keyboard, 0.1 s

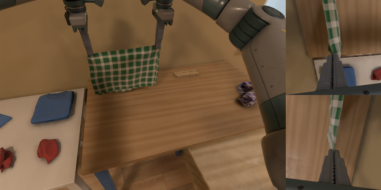R 74 251 658, -5 99 15, -25 -16 96, 3. L -238 250 575, -4 99 15, 25 16 -96, 2. Base. Head -14 41. Camera 1384, 0 66 75, 100 0 0

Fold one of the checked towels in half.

R> r1 w1 z2 L> r1 w1 x2
